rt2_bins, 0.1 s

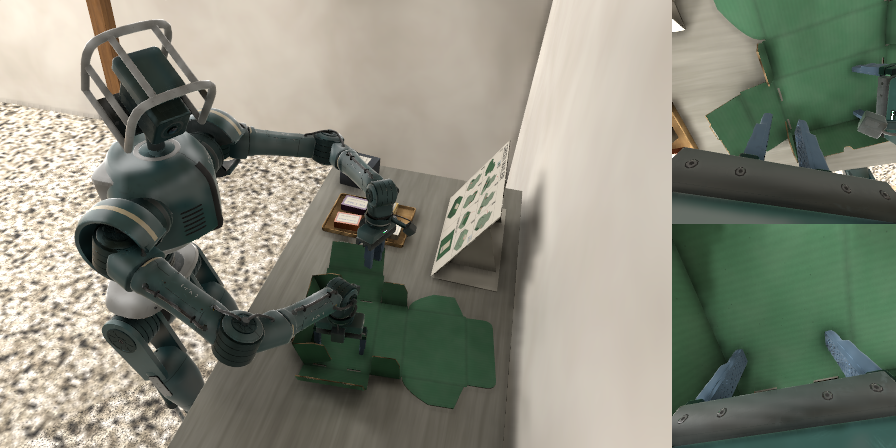R 471 -38 16, -1 10 -100, 100 8 0, 100. L 510 140 166, -3 -3 -100, -41 -91 4, 31. Base. Camera 678 -942 1136, -19 76 -62, 97 26 2

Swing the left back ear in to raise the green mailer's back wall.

0 128 128 128 128 128 128 23 136 130 124 127 129 103 101 128 128 128
